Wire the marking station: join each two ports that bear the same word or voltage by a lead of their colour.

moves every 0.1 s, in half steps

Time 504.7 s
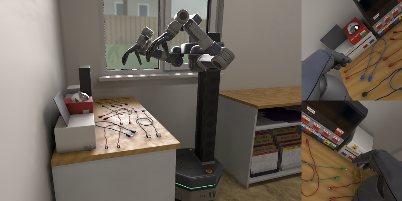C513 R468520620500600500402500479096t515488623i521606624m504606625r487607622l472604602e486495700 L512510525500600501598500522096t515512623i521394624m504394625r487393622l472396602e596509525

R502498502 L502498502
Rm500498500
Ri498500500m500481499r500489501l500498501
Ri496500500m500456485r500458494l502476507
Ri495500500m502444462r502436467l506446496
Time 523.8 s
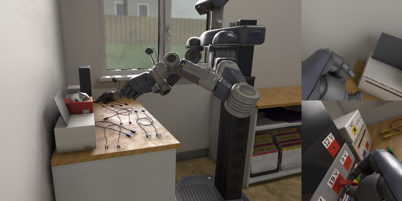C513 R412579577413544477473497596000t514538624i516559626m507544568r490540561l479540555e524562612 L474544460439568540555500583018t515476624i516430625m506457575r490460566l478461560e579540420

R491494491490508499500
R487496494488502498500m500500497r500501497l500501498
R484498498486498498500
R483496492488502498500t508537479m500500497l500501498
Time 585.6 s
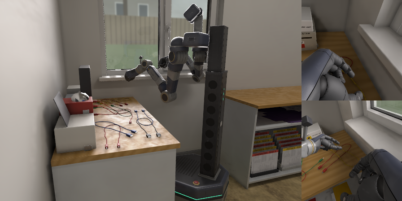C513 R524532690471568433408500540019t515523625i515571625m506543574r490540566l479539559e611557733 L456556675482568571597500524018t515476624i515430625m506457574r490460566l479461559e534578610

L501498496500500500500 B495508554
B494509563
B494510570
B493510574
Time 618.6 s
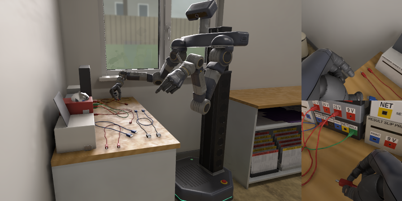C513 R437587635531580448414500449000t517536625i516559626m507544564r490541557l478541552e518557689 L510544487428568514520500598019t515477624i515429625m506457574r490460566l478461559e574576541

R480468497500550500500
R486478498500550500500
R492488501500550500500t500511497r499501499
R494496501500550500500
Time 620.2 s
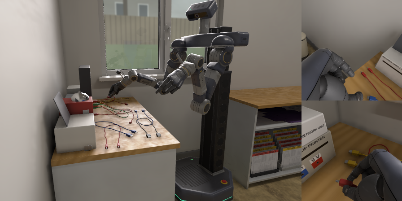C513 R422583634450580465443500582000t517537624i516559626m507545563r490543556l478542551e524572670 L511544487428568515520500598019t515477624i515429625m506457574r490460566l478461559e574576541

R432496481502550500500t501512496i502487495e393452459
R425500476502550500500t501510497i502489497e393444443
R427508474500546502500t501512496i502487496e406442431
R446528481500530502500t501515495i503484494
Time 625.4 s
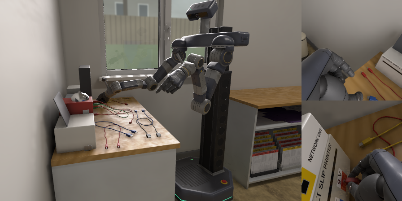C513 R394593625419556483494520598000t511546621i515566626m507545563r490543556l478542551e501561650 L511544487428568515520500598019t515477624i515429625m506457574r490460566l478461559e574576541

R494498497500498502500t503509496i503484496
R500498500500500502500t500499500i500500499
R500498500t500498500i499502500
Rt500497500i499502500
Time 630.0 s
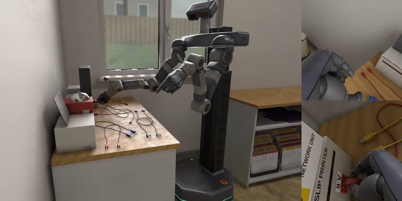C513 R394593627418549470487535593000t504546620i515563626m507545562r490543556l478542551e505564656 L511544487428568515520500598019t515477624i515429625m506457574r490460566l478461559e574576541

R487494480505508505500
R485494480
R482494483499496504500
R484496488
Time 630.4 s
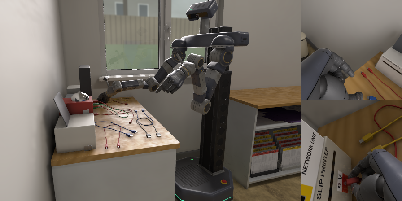C513 R394593626417550475490532594000t503548619i515564626m507545562r490543556l478542551e504563654 L511544488428568515520500598019t515477624i515429625m506457574r490460566l478461559e574576541

Rt516527485
hold
hold
R493496493500498502500t515524488i508459479m500500501l500499501
R500496498500500500500t513509497i504473490m500500504r500500503l501498503
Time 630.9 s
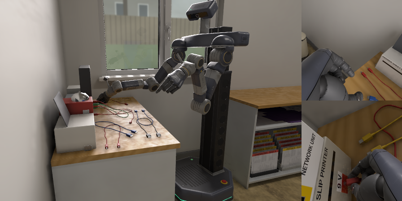C513 R394593627417550475491533594000t504547619i516564626m507545563r490543556l478542551e504564654 L511544487428568515520500598019t515477624i515429625m506457574r490460566l478461559e574576541

R500498498t511490504i501492498m500499509r501496506l501498506
Rt510484504i500500499m500499507r500498505l501498507
Rt511484504r500499504
R503496496t506488502i499500499m500500502r500500504
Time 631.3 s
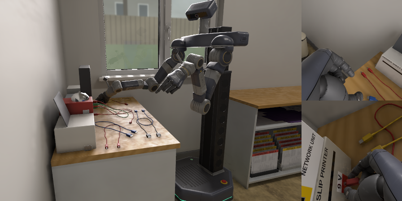C513 R394593627417550475491532594006t513534623i516565626m507544571r490540562l478539558e504564654 L510544487428568514520500598019t515477624i515429625m506457574r490460566l478461559e574576541

R502498498504496503500t504493502m500500502r500500505l501500502
R504500501512492504500t504494502i500497499m500500502r500500505
R507502505523480507500i500496499m500500502r500500506
R511504510535472513500r500501505
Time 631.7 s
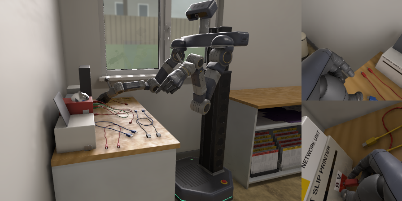C513 R395593627418550472480520596011t517528625i515564625m507544573r490540568l479539560e506566656 L510544487428568515520500598019t515477624i515429625m506457574r490460566l478461559e574576541

R513504510539470513500t499500500i500496499m500500502r500501503e530514532
R513504508535474511500t498502499r500500501e526510530
R509502505519484507500t498503499r500500499
R504500501506494503500i500500501r500500498
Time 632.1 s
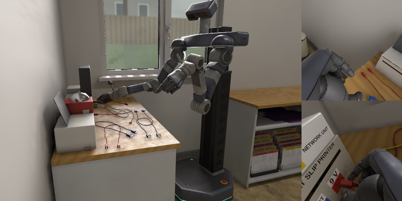C513 R397594629419550470464499593008t516529624i515562625m507544574r490540570l479539560e512568662 L511544487428568515520500598019t515477624i515429625m506457574r490460566l478461559e574576541

R502498500t499501500i500501501r500501497
Rr500500498
R502498500500502500500t500504500i501496500r500500498
R504498499496510499500t500505500i501494500
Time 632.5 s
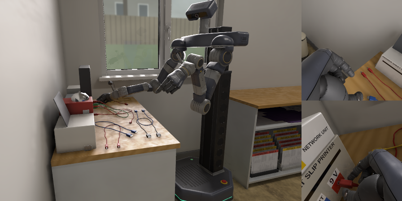C513 R397594629419550471465499594006t515532625i516561626m507544575r490540567l479539560e512568662 L510544487428568515520500598019t515477624i515429625m506457574r490460566l478461559e574576541

R506498497492516499500t500506500
R506498497494512499500t500505500i500499500
Rt500501499i500496499
Rt501515494i503481493m500500498r500500498l500500498
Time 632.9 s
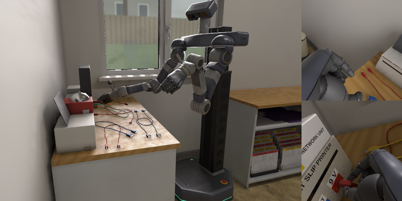C513 R397594629417550475472502596002t515535625i516560626m507544575r490540566l479539560e511568659 L510544487428568515520500598019t515477624i515429625m506457574r490460566l478461559e574576541

Rt503528487i506467484m500500497r500500497l500500497
Rt505538479i508461476m500500497
Rm500500497r500500497l501500497
R501496496496500499500t505537480m500500497r500500497
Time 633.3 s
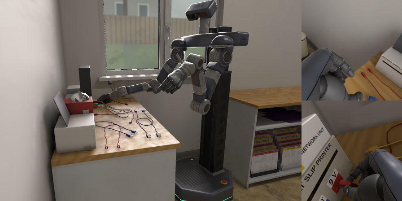C513 R397594629417550475472503596000t516537624i516558626m507544571r490540563l479539556e511568659 L510544487428568515520500598019t515477624i515429625m506457574r490460566l478461559e574576541

R499494494494502499500m500500497l501501498
R495494491492506499500t505537480i508461476m500500497r500500497l500500498
R491494489492508499500
R489494490490502497500m500500497r500500497l500500498
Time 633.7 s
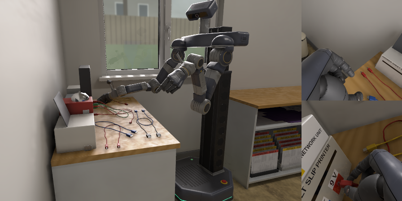C513 R397594628417550476477508597000t514537623i516558626m507544567r491540560l479539554e509567658 L511544488428568515520500598019t515477624i515429625m506457574r490460566l478461559e574576541

R485496494486498496500
R481494489488504498500m500500497r499501498l500501498
R482492481492508501500
R480492481494504501500t509536481m500501498r499501498
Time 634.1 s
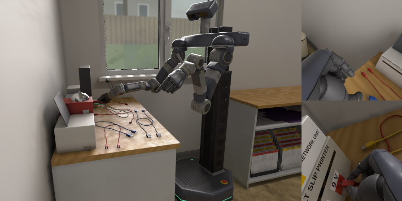C513 R396594628417550476482516597000t509540622i516560626m507544564r490541558l479540552e507566656 L511544488428568515520500598019t515477624i515429625m506457574r490460566l478461559e574576541

R478494485494498501500
R480496487m500501498r500501499l500501499
R484496488498496502500
R484498488
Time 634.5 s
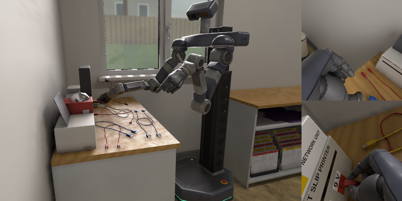C513 R395593627417551476483519597000t507542621i516560626m507545562r490542556l478541551e506565655 L511544488428568515520500598019t515477624i515429625m506457574r490460566l478461559e574576541

Rr500502499
hold
R484496486
R484494484
R484492482501500504500
R485492480501504506500
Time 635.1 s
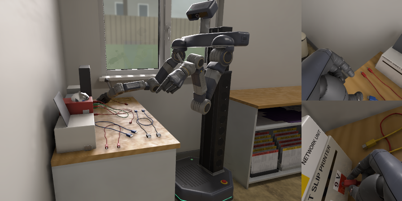C513 R395593627417551477484518597000t506543621i516561626m507545562r490543556l478541551e505565654 L511544488428568515520500598019t515477624i515429625m506457574r490460566l478461559e574576541

R482496485499500508500
R479498489497494506500
R482496487499498506500t514529484i509456475
R482494481503506506500
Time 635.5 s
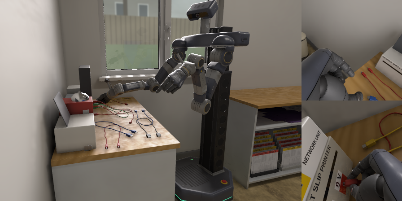C513 R394593627415549479486518597000t505544620i516562626m507545562r490543556l478541551e505565653 L511544487428568515520500598019t515477624i515429625m506457574r490460566l478461559e574576541

hold
R480496485499496504500
hold
hold
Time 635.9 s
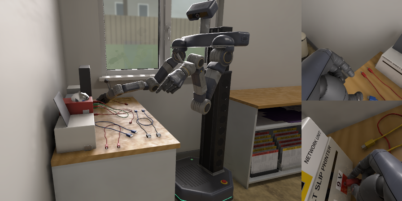C513 R394593627414548483490517598000t504546619i515563627m507545562r490543556l478541551e504564652 L511544488428568515520500598019t515477624i515429625m506457574r490460566l478461559e574576541

hold
R493498495500498502500t515527486
R500498500500500500500t514518492i507465483m500500502r500499502l500499501
R500498500t511500501i502484494m499499507r500499504l501498506
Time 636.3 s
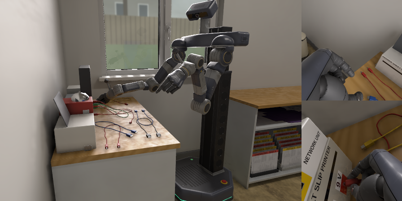C513 R394593627414549483490517598000t504545620i516562627m507545563r490543556l478541551e504564652 L511544487428568515520500598019t515477624i515429625m506457574r490460566l478461559e574576541

Rt510487504i500499498m499499507r500496507l501498505
Rt511486504i500502499m499499509r500498508l500499504
Rt509487503r500499507l500500502
R504498499504496503500t503494502m500499504r500501506l500500502
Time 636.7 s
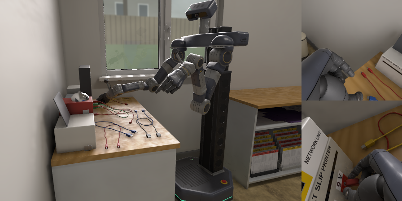C513 R394593627414548483490517598007t514533623i516565626m506544572r490540564l478539557e504564652 L510544487428568515520500598019t515477624i515429625m506457574r490460566l478461559e574576541

R504500503510490503500t502495501i499498499m500500502e504502515
R505502509524480505500t501497501r500501503l500500502
R508504513535470507500
R513504512537468507500t499500500i500497500r499500501
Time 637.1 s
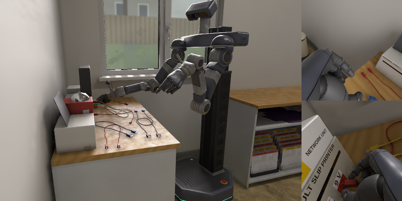C513 R395594628415549479476500597011t516528625i515564625m506543574r490541568l478539559e508566657 L510544487428568515520500598019t515477624i515429625m506457574r490460566l478461559e574576541

R511502510532472504500t499502500i500499501
R507502505520482503500r500500499
Rr500500498
hold
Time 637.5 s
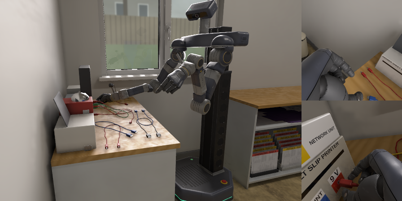C513 R396594629418551475462484591009t515530625i515563626m506544574r490541568l478539559e512568662 L511544487428568515520500598019t515477624i515429625m506457574r490460566l478461559e574576541

hold
Rr500500499
hold
R502496502
hold
R502496502
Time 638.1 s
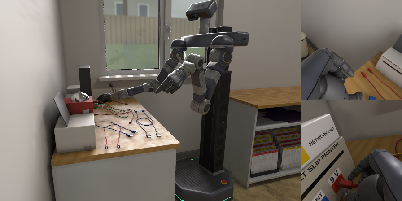C513 R396594629417551475463484591008t515530625i515563626m506544574r490540566l478539559e512568662 L510544487428568515520500598019t515477624i515429625m506457574r490460566l478461559e574576541

R502498502
hold
hold
R502500498488502498500t500506500i501493500
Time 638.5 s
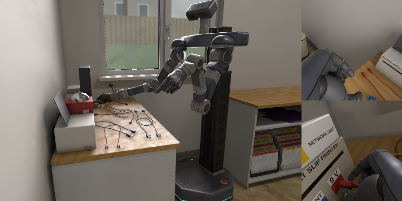C513 R396594629417550475463485592008t515530625i515563626m506544574r490540566l478539559e512568662 L510544487428568515520500598019t515477624i515429625m506457574r490460566l478461559e574576541

R503500496478504495500
R503498496484504496500t500506500i501493500
R502498498t500502499i500496499
Rt501518494i503481493m500500498r500500498l501500499
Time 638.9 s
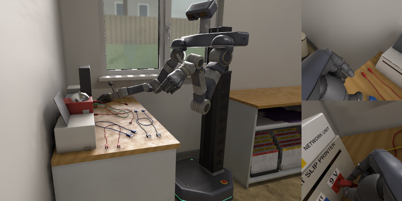C513 R396594629418550472465495594002t515534625i516559627m506544574r490540566l478539559e512569661 L510544487428568515520500598019t515477624i515429625m506457574r490460566l478461559e574576541

Rt504532486i507467484m500500497r500500497l501500497
Rt505541478i509459475m500500497
Rm500500497r500500497
R501496494496508499500m500500497r500500497l501501498
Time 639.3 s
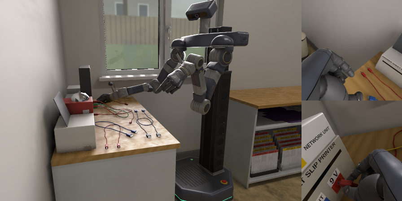C513 R396594629418550472466495594000t515537624i516558626m506544571r490540563l479539556e512569661 L510544487428568515520500598019t515477624i515429625m506457574r490460566l478461559e574576541

R499494490494518499500m500500497l501501498
R498494486492518499500m500500497r500500497l500501498
R494494485492512499500
R489496490488504496500i509458475m500500497r500501497l500500498e481486493
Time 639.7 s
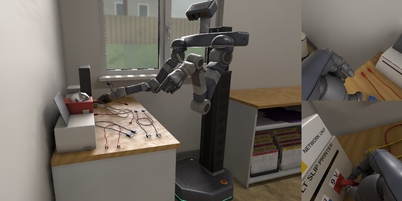C513 R396594628416550480477501597000t512539623i515559626m506544568r490540560l479540554e508567657 L511544488428568515520500598019t515477624i515429625m506457574r490460566l478461559e574576541

R487496494486498496500
R485494490488502498500m500500497r500501497l500501498
R484492482492508501500
R482492481494506501500m500501497r500501498
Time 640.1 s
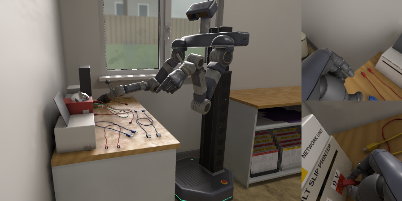C513 R395594627416550480482509598000t509542622i515562627m506544565r490541557l478541552e506565655 L511544488428568515520500598019t515477624i515429625m506457574r490460566l478461559e574576541

R482494485494498501500
R483496490t512532482r500501499l500500499
hold
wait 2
R486494486
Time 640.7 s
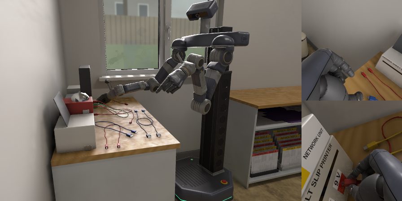C513 R395594627416550479482511598000t507543621i515562627m506545563r490542556l478541551e505565655 L511544488428568515520500598019t515477624i515429625m506457574r490460566l478461559e574576541

R486494484
R487492480501500504500
R487492480501504506500
R484494484499498506500
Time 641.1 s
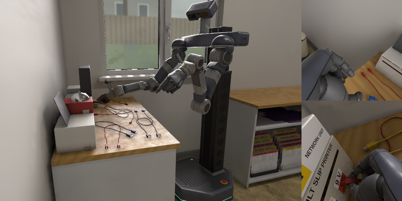C513 R395593626415550482486510598000t507546620i515564627m506545563r490542556l478541551e504564653 L511544488428568515520500598019t515477624i515429625m506457574r490460566l478461559e574576541

R481498489497494506500
R484496488499500506500t513528485i510452473r500501500
R484494482503506506500
R482494481
